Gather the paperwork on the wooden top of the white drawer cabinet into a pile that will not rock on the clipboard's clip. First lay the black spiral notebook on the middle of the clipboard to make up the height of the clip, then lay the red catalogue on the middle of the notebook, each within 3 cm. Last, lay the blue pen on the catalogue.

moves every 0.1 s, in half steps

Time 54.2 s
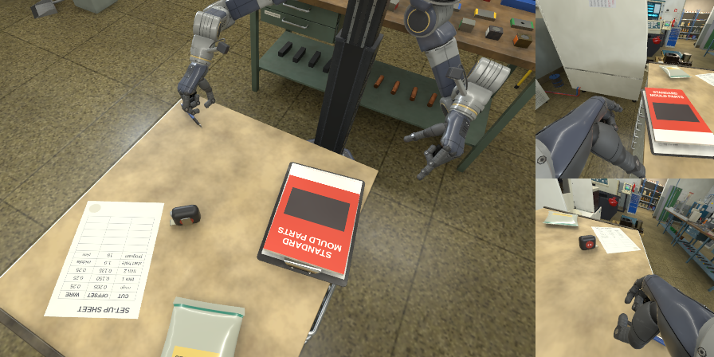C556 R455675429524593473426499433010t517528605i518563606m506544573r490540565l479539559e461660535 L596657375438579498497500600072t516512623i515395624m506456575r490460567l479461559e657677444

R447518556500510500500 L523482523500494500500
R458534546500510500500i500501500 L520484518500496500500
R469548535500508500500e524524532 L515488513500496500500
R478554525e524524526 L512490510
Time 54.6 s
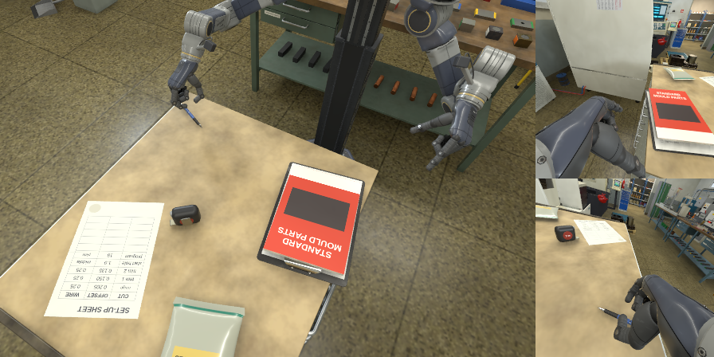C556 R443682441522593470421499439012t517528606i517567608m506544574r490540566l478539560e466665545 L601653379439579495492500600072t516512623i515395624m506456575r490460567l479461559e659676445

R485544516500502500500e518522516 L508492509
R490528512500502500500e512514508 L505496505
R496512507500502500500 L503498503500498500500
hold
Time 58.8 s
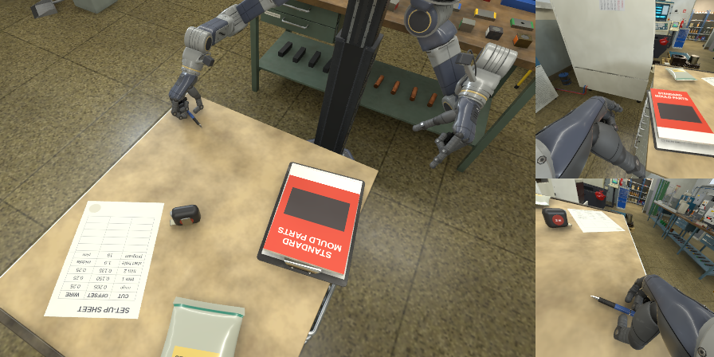C556 R441694443522593470420500440013t517528606i517567608m506544574r490540566l478539560e471671547 L602652380439579494490500600072t516512623i515395624m506456575r490460567l479461559e660676445

R499512502
hold
hold
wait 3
Rt500505500i500495500
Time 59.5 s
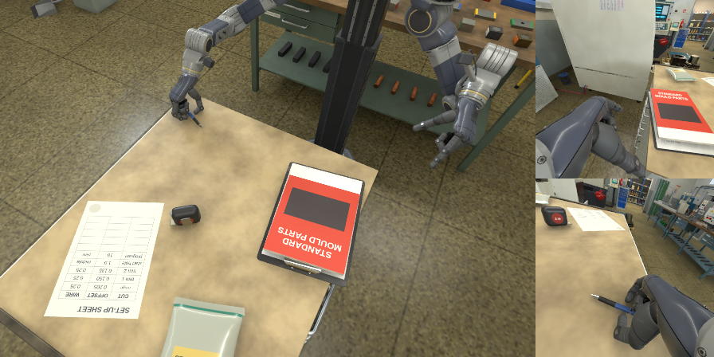C556 R441695443522593470420500440012t518528606i517566608m506544574r490540566l478539560e471671547 L602652380439579494490500600072t516512623i515395624m506456575r490460567l479461559e660676445

hold
hold
Ri501495500
Ri501495500
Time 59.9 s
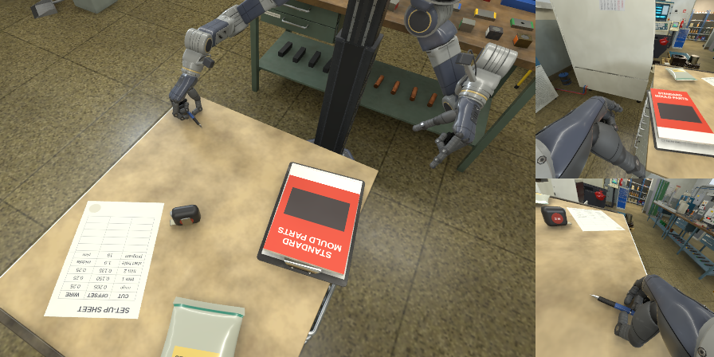C556 R441695443522593470420499440004t518533606i518561608m506544574r490540566l478539560e471671547 L602652380439579494490500600072t516512623i515395624m506456575r490460567l479461559e660676445

Rt500501500
Rt499502500i500495500
R501502502t499503500i500495500
Rt499503500
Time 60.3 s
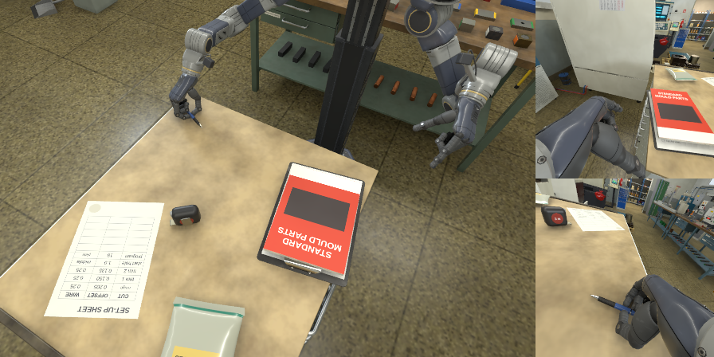C556 R441695443522593470420499440000t518535606i519556608m506544574r490540566l478539560e471672547 L602652380439579494490500600072t516512623i515395624m506456575r490460567l479461559e660676445

Rt500499500i500500499
Rt500502499i500498498m500500498r500501498l501500498
Ri501497498m500500497r500500497
Rt500503499m500500497l501500497
R502500501m500500497r500500497
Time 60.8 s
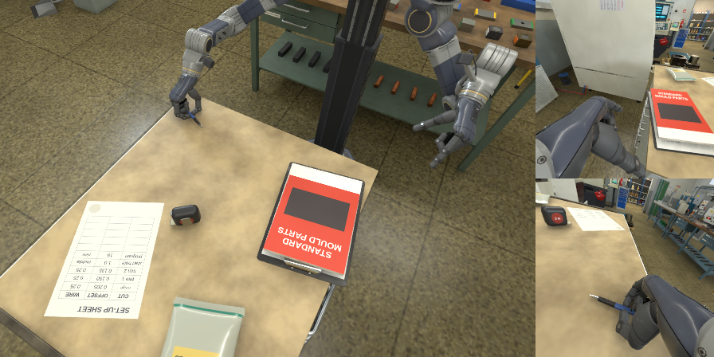C556 R441695443522593470420500440000t518535605i519555607m506544571r490540563l479540557e471672547 L602652380439579494490500600072t516512623i515395624m506456575r490460567l479461559e660676445

Rt500503499i500497499m500500497r500500497l500500498
Rm500500497r500500497l500500498
Rm500500497r500500497l500500498
R501500502m500500497r500501498l500501498
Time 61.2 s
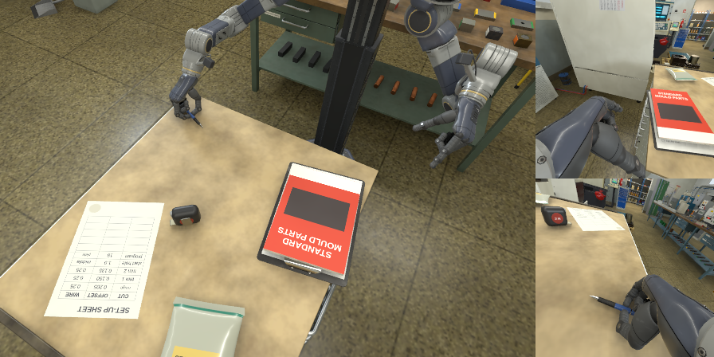C556 R441695443522593470420500440000t518535605i519555607m506544567r490540560l479540554e471672547 L602652380439579494490500600072t516512623i515395624m506456575r490460567l479461559e660676445

Rr500501498l500501498
Rm500501498
R501498502m500501500r500502499
R501494502
R502484501t500501500i500498500m500500501
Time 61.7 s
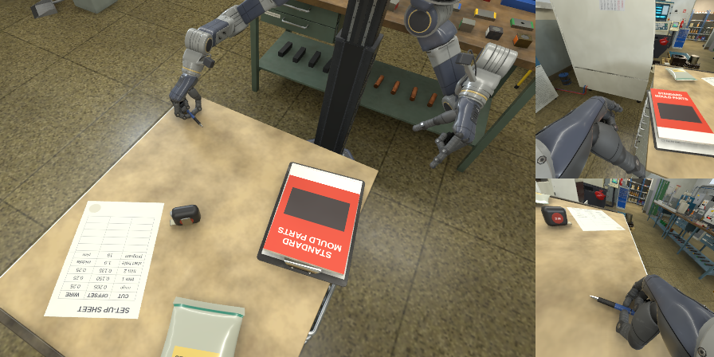C556 R441695443522593470420500440000t518535606i519555607m506545565r490542558l478541553e471671547 L602652380439579494490500600072t516512623i515395624m506456575r490460567l479461559e660676445

R508466494m500499501r500500501l500500501
R516450486m500499502
R534438470t500503499i500497498r500499502
R548436457l501500501e465466455
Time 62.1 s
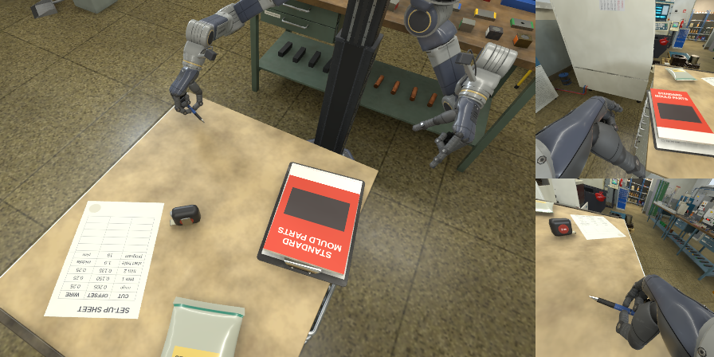C556 R443687440522593470420500440000t518535606i519555608m506544567r490542559l478541554e467668543 L602652380439579494490500600072t516512623i515395624m506456575r490460567l479461559e660676445

R560452444e468468445
R566472438e479478436
R573488434e489488428
R576496430e495490424
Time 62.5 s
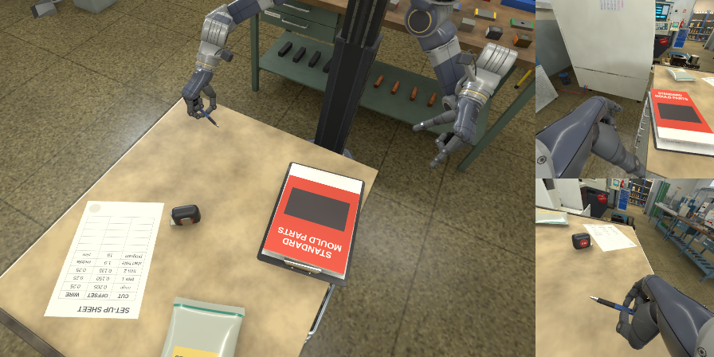C556 R459678425522593470420500440000t517535606i519555608m506544567r490541560l479541554e462662529 L602652380439579494490500600072t516512623i515395624m506456575r490460567l479461559e660676445

R576500430e500490419
R576498430e505488418
R576498430e510486415
R576498430e516484415
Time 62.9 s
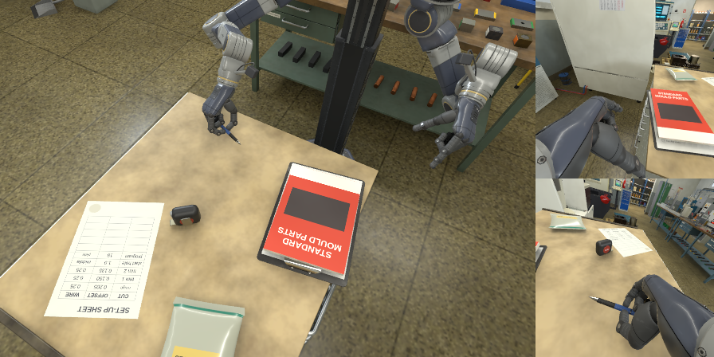C556 R473678411522593470420500440000t517535606i519555608m506544567r490541560l479541554e463660511 L602652380439579494490500600072t516512623i515395624m506456575r490460567l479461559e660676445

R576498430e524484415
R576498432e530482417
R574498432e534480418
R574498430498500499500e541480420
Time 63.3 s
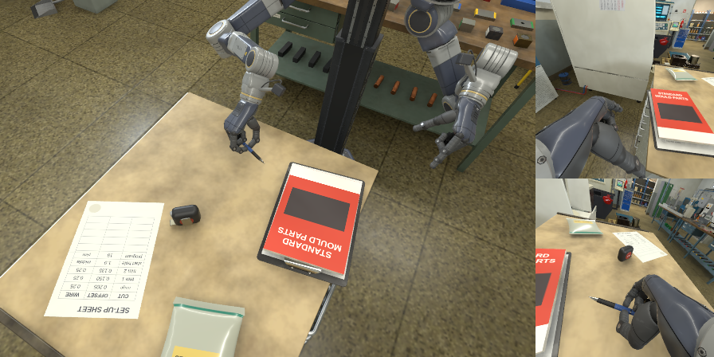C556 R492678393522593470420500440000t517535606i519555608m506544567r490541560l479541554e469655492 L602652380439579494490500600072t516512623i515395624m506456575r490460567l479461559e660676445

R576498430e547478422
R576498432e554478426
R574498432t501503499i501497499e560476430
R574498432e567472432
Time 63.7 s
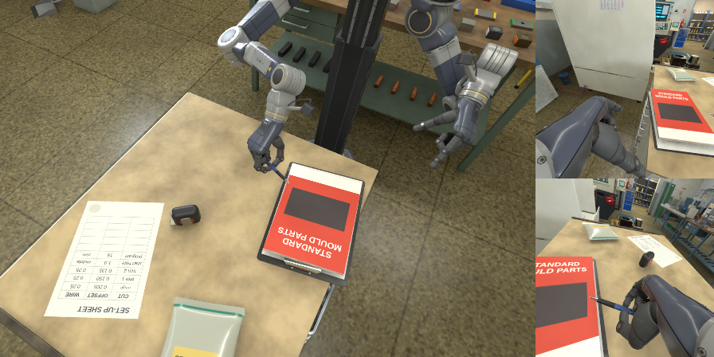C556 R507678379522593470420500440000t517535606i519555608m506544567r490541560l479541554e481650475 L602652380439579494490500600072t516512623i515395624m506456575r490460567l479461559e660676445

R574498432t501504499i501496498m500500499r499500499l500500499e574472436
R574496432r499501498e582468440
R573498434m500501498e590468447
R568504436m500501498r500501498l500500499e596468455
